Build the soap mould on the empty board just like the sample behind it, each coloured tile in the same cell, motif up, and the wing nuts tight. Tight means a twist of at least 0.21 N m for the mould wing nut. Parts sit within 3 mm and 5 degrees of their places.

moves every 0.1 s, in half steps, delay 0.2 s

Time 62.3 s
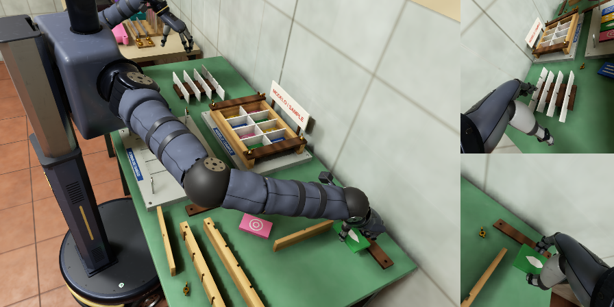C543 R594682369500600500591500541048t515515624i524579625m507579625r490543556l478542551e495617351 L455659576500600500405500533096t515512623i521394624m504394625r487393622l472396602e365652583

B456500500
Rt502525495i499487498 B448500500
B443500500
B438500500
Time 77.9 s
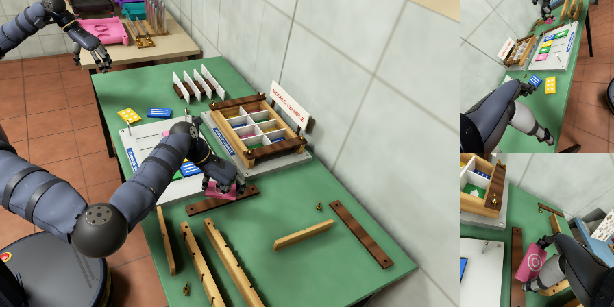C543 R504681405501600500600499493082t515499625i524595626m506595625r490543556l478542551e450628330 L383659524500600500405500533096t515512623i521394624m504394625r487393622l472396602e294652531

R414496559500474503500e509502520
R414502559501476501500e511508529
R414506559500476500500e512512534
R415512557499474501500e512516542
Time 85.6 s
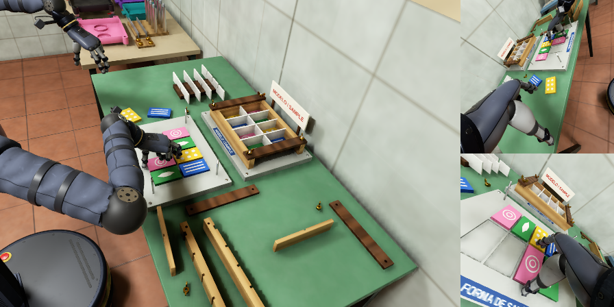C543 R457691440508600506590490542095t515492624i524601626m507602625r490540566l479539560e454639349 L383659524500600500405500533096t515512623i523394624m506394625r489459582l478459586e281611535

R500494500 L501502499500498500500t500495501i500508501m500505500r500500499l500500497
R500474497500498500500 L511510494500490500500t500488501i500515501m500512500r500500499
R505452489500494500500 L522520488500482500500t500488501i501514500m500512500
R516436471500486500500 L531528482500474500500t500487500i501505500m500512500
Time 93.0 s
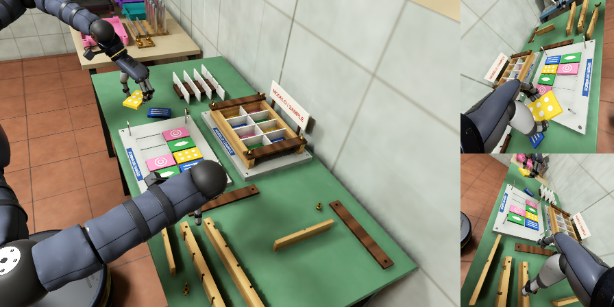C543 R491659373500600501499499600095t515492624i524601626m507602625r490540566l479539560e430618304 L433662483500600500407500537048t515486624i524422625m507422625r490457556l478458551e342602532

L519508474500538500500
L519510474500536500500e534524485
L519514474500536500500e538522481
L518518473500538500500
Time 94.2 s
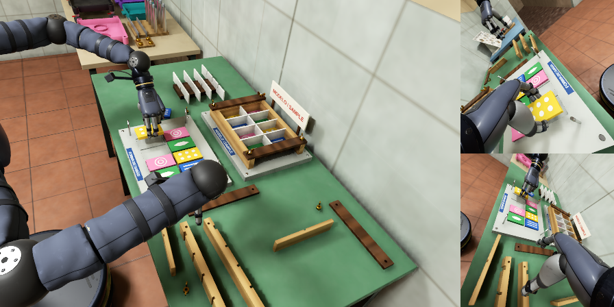C543 R492659373500600501499499600095t515492624i524601626m507602625r490540566l479539560e430618304 L444685468500600499456501590048t515486624i524422625m507422625r490457556l478458551e363626521

hold
hold
hold
hold
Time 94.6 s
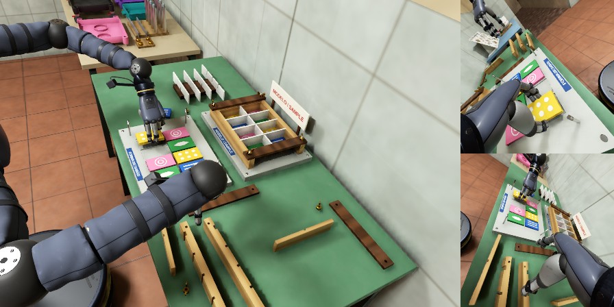C543 R491659373500600501499499600095t515492624i524601626m507602625r490540566l479539560e430618304 L444689467500600499457501590048t515486624i524422625m506422625r490457556l478458551e364628520

L500504500499498501500
L501510501
L500514500
L500512500
L500510500
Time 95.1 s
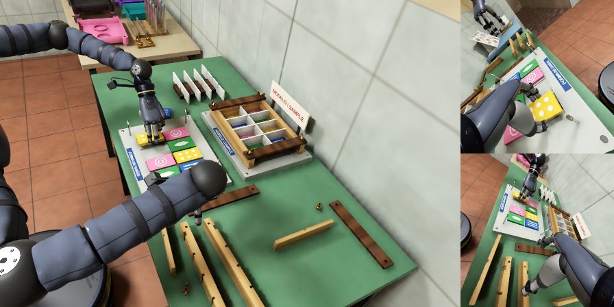C543 R491659373500600501499499600095t515492624i524601626m507602625r490540566l479539560e430618304 L444691467500600499457501590048t515486624i524422625m506422625r490457556l478458551e364629519

L500508500t502481497i499510499m500509498
Lt501493500i500503500m500503500
L500502500t500501500i500499500m500499500
Lt500502500i500498500m500498500
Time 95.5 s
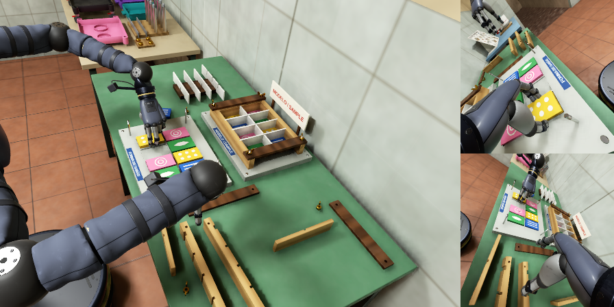C543 R491659373500600501499499600095t515492624i524601626m507602625r490540566l479539560e430618304 L444693467500600499457501590049t516486624i524422626m506422625r490457556l478458551e364631519

Lt500503500i500497500m500497500
Lt500503500i500496500m500496500
Lt500504500i500495500m500494500r500500503l500501502
Lm500496500r500501504l500502505
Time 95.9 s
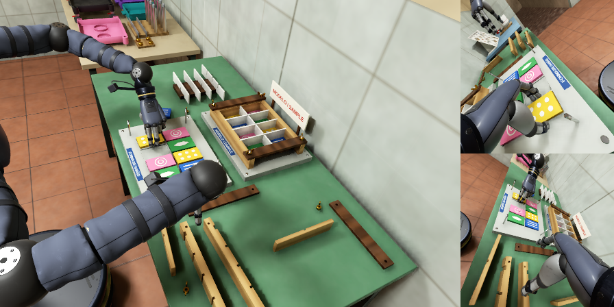C543 R491659373500600501499499600095t515492624i524601626m507602625r490540566l479539560e430618304 L444693467500600499457501590055t516489625i524419626m506419626r490457556l478458551e364631519

Lt500501500r500502507l500501504
hold
Li499500500r500499503l500500502
Lr500500502
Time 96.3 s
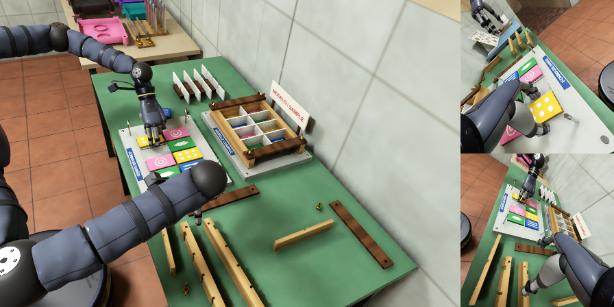C543 R491659373500600501499499600095t515492624i524601626m507602625r490540566l479539560e430618304 L444693467500600499457501590062t515492625i524415626m506415626r490459562l478460556e364631519

Lr500500502
Ll501500502
Lr500501501
L500496500
L500474503499498501500l500501501
L499454510500494500500
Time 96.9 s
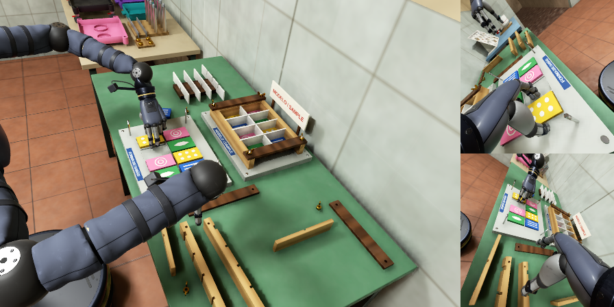C543 R491659373500600501499499600095t515492624i524601626m507602625r490540566l479539560e430618304 L444693467500600499457501590062t515492625i523415626m506415626r490460566l479460559e364631519

L499452527500482500500
L500460544500470500500t500504500i500495500m500495500e472466526
L500472552500464500500t500513500i500487500m500487500e468466528
L499482554500464500500t500517500i500483500m500483500e468474525
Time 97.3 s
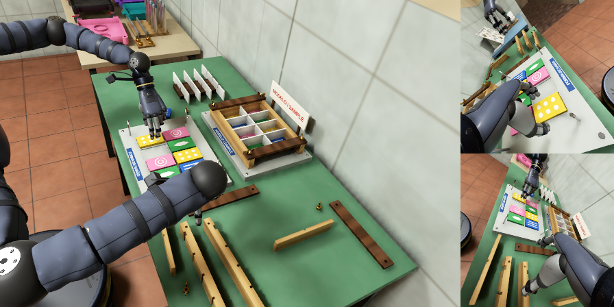C543 R491659373500600501499499600095t515492624i524601626m507602625r490540566l479539560e430618304 L444684472499600499448501585062t515492625i523415626m506414626r490460566l478461559e362627521

L500488552500464500500e468478522
L501490554500464500500e474474519
L500494552500464500500e472480518
L500496552501462499500e475480515
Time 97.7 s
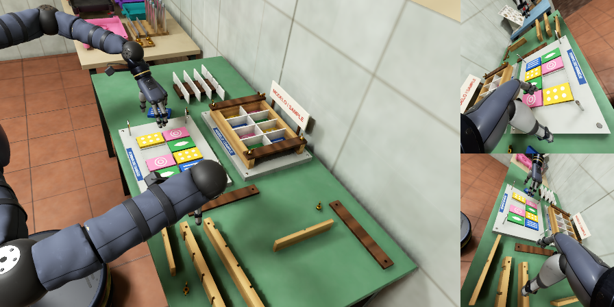C543 R491659373500600501499499600095t515492624i524601626m507602625r490540566l479539560e430617304 L444680483500600499426501567096t515509624i523397625m506397626r490460566l478461559e355620527

R500498500 L500502552503464500500
L500506552501464501500
L500514552500464500500
L500518552500464500500
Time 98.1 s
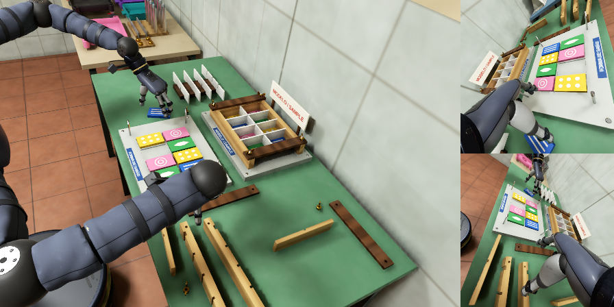C543 R491659373500600501499499600095t515492624i524601626m507602625r490540566l479539560e430618304 L444680495500600499410500544096t516509624i523397625m506397626r490460566l478461559e350616530

L500520552500464500500
L501522551501464499500e496490502
L501526545503468500500e497492500
L499526535501474501500e504500498
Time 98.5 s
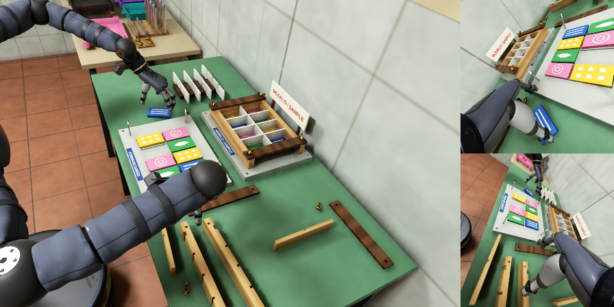C543 R491659373500600501499499600095t515492624i524601626m507602625r490540566l479539560e430618304 L444684507500600499402501517096t516509624i523397625m506397626r490460566l478461559e347614532

L499524524500482500500
L500520517500490500500
hold
hold
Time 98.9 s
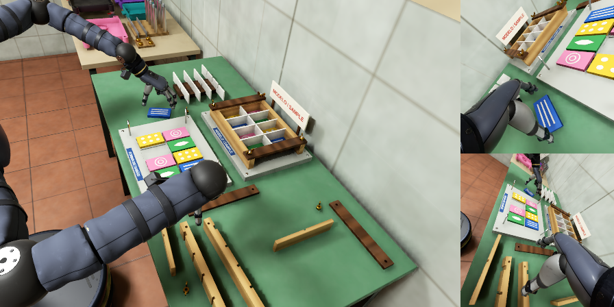C543 R491659373500600501499499600095t515492624i524601626m507602625r490540566l479539560e430618304 L445690514500600499400500500096t516509624i523397625m506397626r490460566l478461559e347614532

hold
L500500500
hold
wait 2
L500516500
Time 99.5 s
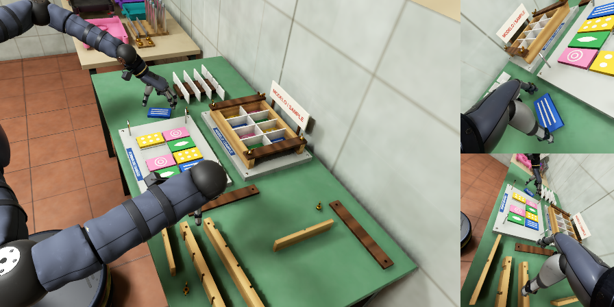C543 R491659373500600501499499600095t515492624i524601626m507602625r490540566l479539560e430618304 L445690515500600500400500499096t516509624i523397625m506397626r490460566l478461559e347615532

L499530501501498499500
L499532501
L499524501500500500500
L500518500
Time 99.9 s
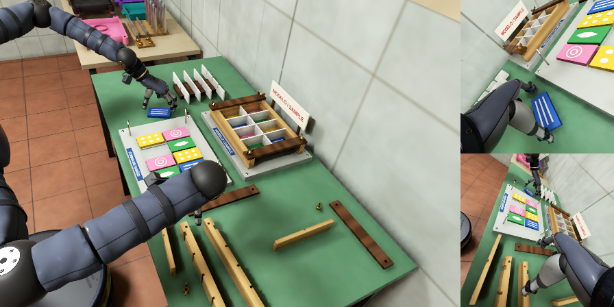C543 R491659373500600501499499600095t515492624i524601626m507602625r490540566l479539560e430618304 L445695515500600500400500498096t516509624i523397625m506397626r490460566l478461559e347617531

L500510500
L500504500
hold
Lt499494500i500505500m500503499
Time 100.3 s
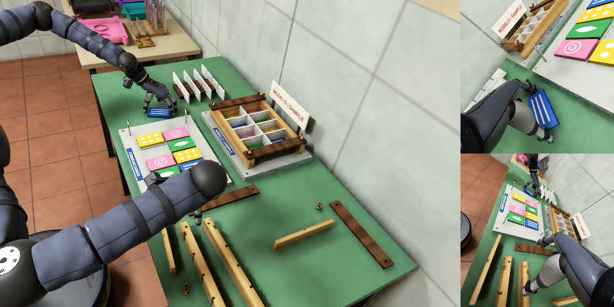C543 R491659373500600501499499600095t515492624i524601626m507602625r490540566l479539560e430618304 L445698515500600500400500499096t516509624i523397625m506397626r490460566l478461559e348619531

Lt499493500i500511500m500511499
Lt500494500i500505500m500510500
Lt500499500i500499500m500506500
Lt500489502i500503501
Lt501473501i500512501m500510500r500499498l501499498
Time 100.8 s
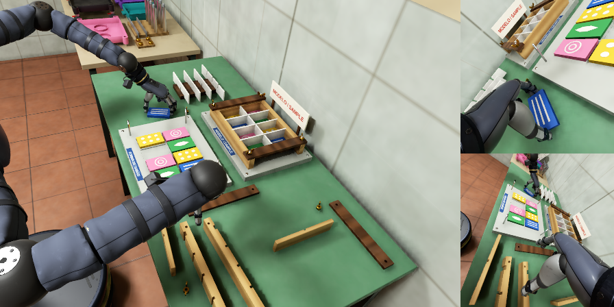C543 R491659373500600501499499600095t515492624i524601626m507602625r490540566l479539560e430618304 L445698515500600500400500499085t515505624i523405625m506405625r490460566l478461559e348619531

Lt502459498i499520501m500518499r500500497
Lt502456496i499522500m500521498r500500497l501500497
Lt502456495m499522498r500500497l500500498
Lr500500497l500500498
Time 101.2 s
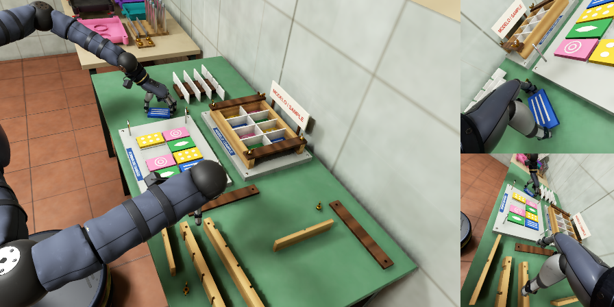C543 R491659373500600501499499600095t515492624i524601626m507602625r490540566l479539560e430618304 L445698515500600500400500499082t515502625i524405626m506404625r490460564l479460558e348619531

Lr500500497l500500498
Lt502458496m500522498r500500497l501499498
hold
Lt502459496m500521498r500499497l500499498
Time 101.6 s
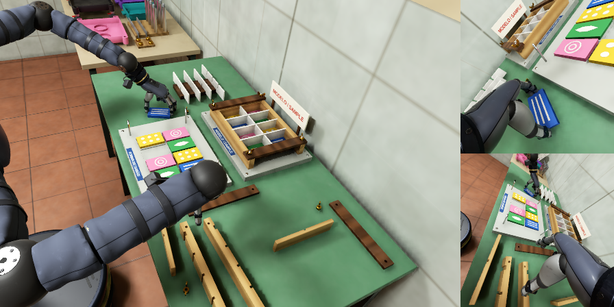C543 R491659373500600501499499600095t515492624i524601626m507602625r490540566l479539560e430618304 L445698515500600500400500499082t515501625i524404625m506404625r490460561l479460555e348619531

L500494500
L499484499
L498472496t502458496r499499499l500499498
L501464490500498500500e497474500
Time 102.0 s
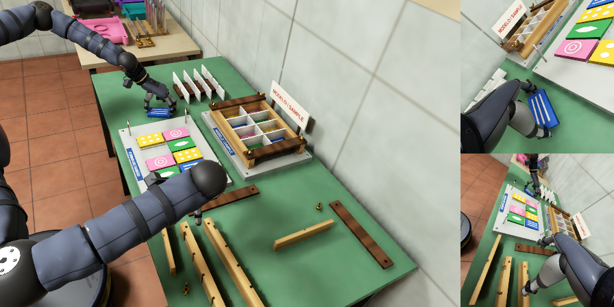C543 R491659373500600501499499600095t515492624i524601626m507602625r490540566l479539560e430618304 L445697515500600500400500499082t515501625i524405625m507404625r490459557l479459552e348619531

L502456477500494500500e503466497
L503450459500492500500r500498499
L504452438500488500500
L504460418500484500500
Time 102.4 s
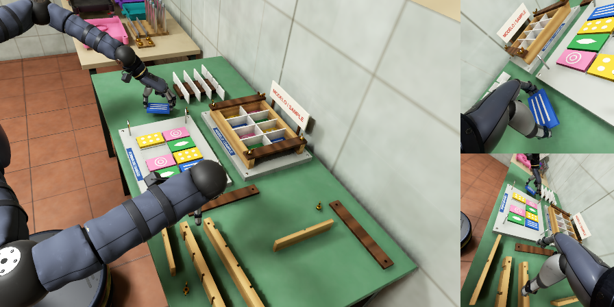C543 R491659373500600500499500600095t515492624i524601626m507602625r490540566l479539560e430618304 L445689511500600500400500496082t515501625i524405625m507404625r490458556l478458551e348614531

L505464408500482500500
L505470408500482500500e542474471
L506474406500482500500
L505480405499482501500
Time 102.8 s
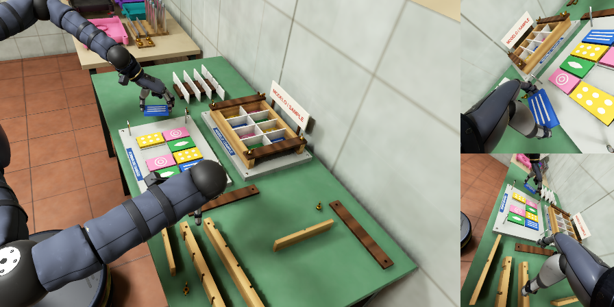C543 R491659373500600501499499600095t515492624i524601626m507602625r490540566l479539560e430618304 L446680493501600500401501484082t515501625i524405625m507404625r490457556l478458551e353608528

L505496405499482501500
L506514406500480500500e564504445
L506526406500480500500
L505532411500484500500
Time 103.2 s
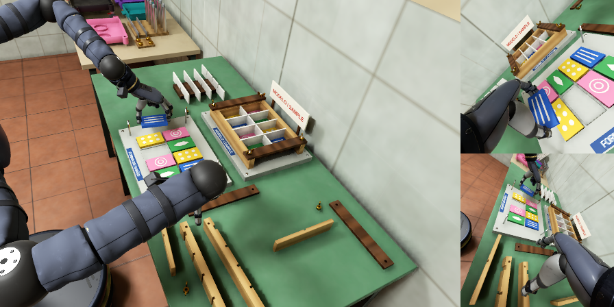C543 R491659373500600500499500600095t515492624i524601626m507602625r490540566l479539560e430618304 L447678472500600500405500470082t515501625i524405625m507404625r490457556l478458551e364605519

L502536431500488500500
L500536453500490500500
L499530475
L500522489500498500500e510508487
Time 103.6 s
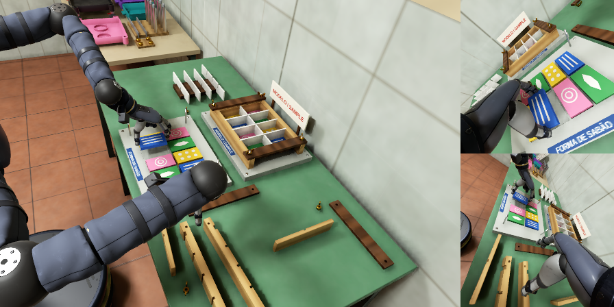C543 R491659373500600501499499600095t515492624i524601626m507602625r490540566l479539560e430618304 L448685455500600500409501459082t515501625i524405625m507404625r490457556l478458551e376610506

L500510497
L500502500
hold
hold
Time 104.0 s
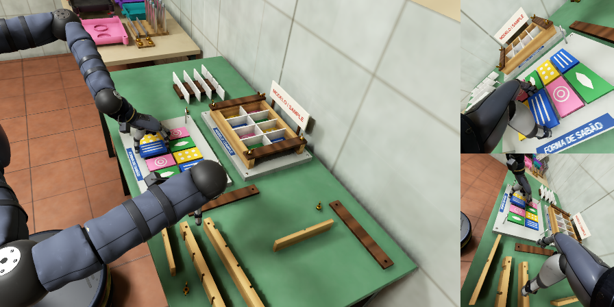C543 R491659373500600501499499600095t515492624i524601626m507602625r490540566l479539560e430618304 L448689452500600500410501457082t515501625i524405625m507404625r490457556l478458551e379613503

hold
L499506501501498501500
L497512503503498503500
L499514501
L500512500
L500508500
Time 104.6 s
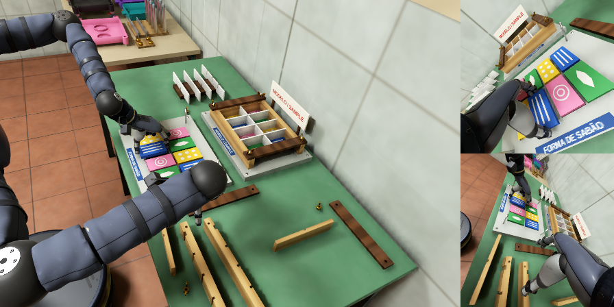C543 R491659373500600501499499600095t515492624i524601626m507602625r490540566l479539560e430618304 L447691453499600501410500456082t515501625i524405625m507404625r490457556l478458551e380613502

L499506501t502468499i498517501m499516499
Lt501489501i499506501m500506500
Lt500501500i500499500m500499500
Lt500502500i501498500m500498500
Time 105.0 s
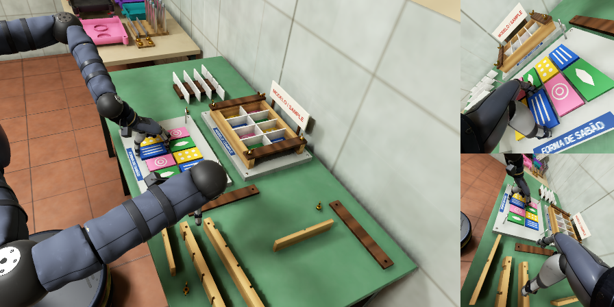C543 R491659373500600501499499600095t515492624i524601626m507602625r490540566l479539560e430618304 L448693453499600501410500456082t515501625i523404625m506404625r490457556l478458551e380615502

Lt500502500i501497500m500497500
Lt500502500i500496500m500496500
Lt500504500i500496500m500496500r500502504l500502504
Lm500497500r500501504l500501503
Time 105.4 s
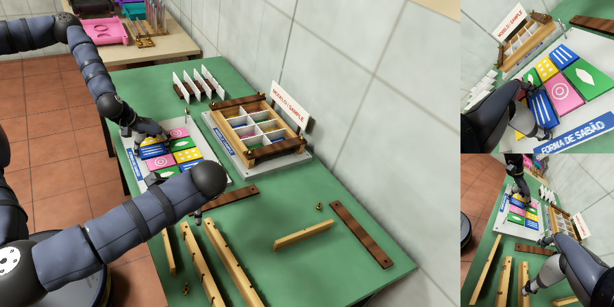C543 R491659373500600501499499600095t515492624i524601626m507602625r490540566l479539560e430618304 L447693453499600501410500456089t515505624i524401625m506401625r490457556l478458551e380615502

Lr500502507l501502505
Lr500501504
L500498500r500500503l500500502
L499494499505500491500r500500502l500500502
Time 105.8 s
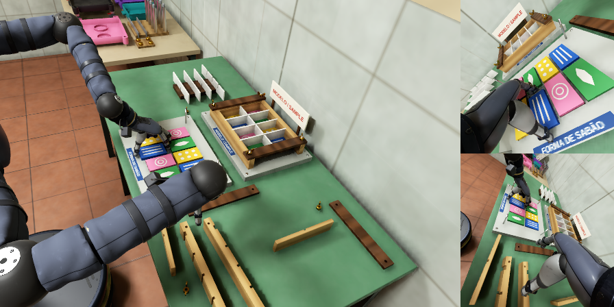C543 R491659373500600501499499600095t515492624i524601626m507602625r490540566l479539560e430618304 L447693453499600501410500456096t515509624i524398625m507398625r490459562l479460555e380615502

L500490500509500481500r500500502l500501502
L507494504505500486500r500500502l501501503
L514498508r500500502
L516500509
